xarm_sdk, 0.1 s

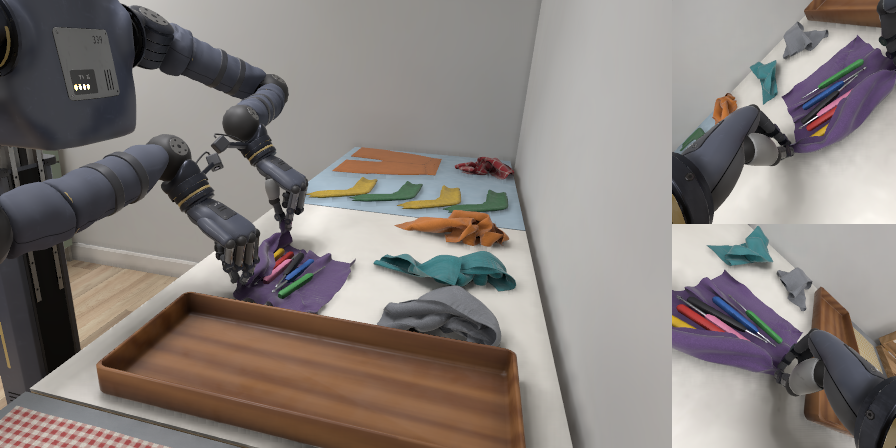R 433 -76 34, 4 0 -100, 100 -6 4, 0, tips 16 40 123, 17 54 124, 7 45 63, -10 43 56, -22 42 51. L 430 141 54, 4 -1 -100, -99 11 -4, 0, tips 15 -40 126, 16 -52 126, 6 -45 63, -10 -43 56, -22 -42 51. Base. Camera 781 -744 401, -25 91 -34, 96 28 4
right.set_servo_cartesian([432.6, -76.1, 33.7, 177.9, -0.2, 86.3])
right.set_gripper_position(0)
right.move_thumb(15.8, 39.7, 122.9)
right.move_index(16.7, 54.2, 124.0)
right.move_middle(6.8, 45.0, 62.9)
right.move_ring(-10.0, 43.3, 55.6)
right.move_little(-21.8, 41.9, 50.8)
left.set_servo_cartesian([430.0, 140.7, 54.0, -177.8, -0.3, -96.4])
left.set_gripper_position(0)
left.move_thumb(14.8, -39.8, 125.5)
left.move_index(16.4, -52.4, 125.8)
left.move_middle(6.2, -44.8, 62.9)
left.move_ring(-10.4, -42.8, 55.9)
left.move_little(-22.0, -42.1, 51.0)
base.move(0.0, 0.0, 0.0)

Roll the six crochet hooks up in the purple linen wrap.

right.set_servo_cartesian([432.5, -77.5, 35.1, 177.9, -0.2, 86.3])
right.move_thumb(16.8, 52.6, 117.9)
right.move_index(18.7, 42.0, 118.9)
right.move_middle(6.7, 45.0, 62.9)
right.move_ring(-10.1, 43.6, 55.4)
right.move_little(-21.4, 41.9, 50.9)
left.set_servo_cartesian([432.4, 140.4, 55.6, -177.8, -0.3, -96.2])
left.move_thumb(17.2, -60.8, 117.5)
left.move_index(20.3, -31.5, 117.6)
left.move_middle(6.2, -44.6, 62.9)
left.move_ring(-10.2, -42.4, 55.8)
left.move_little(-21.4, -41.8, 51.3)
